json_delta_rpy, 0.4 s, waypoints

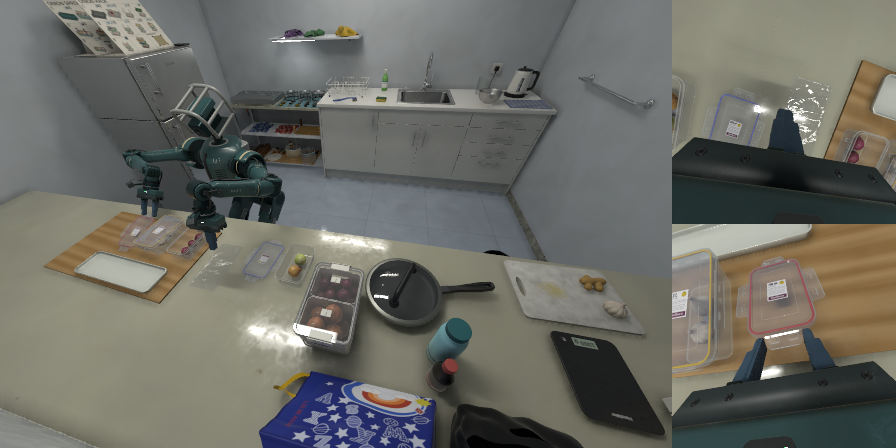R 474 -108 918, 63 16 -76, 25 -97 0, 51. L 525 481 1026, 30 8 -95, 29 -96 1, 0. Base. Camera 784 1148 1640, -62 -36 -69, -47 88 -4

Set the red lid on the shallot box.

{"right": {"position": {"x": 6.3, "y": 2.5, "z": 77.0}, "rotation": {"roll": 4.3, "pitch": -17.4, "yaw": -0.6}, "grip": 0.43}, "left": {"position": {"x": 0.0, "y": 0.1, "z": -0.3}, "grip": 0.01}, "base": {"forward": 0.1, "left": -0.2, "turn_left": 0.0}}
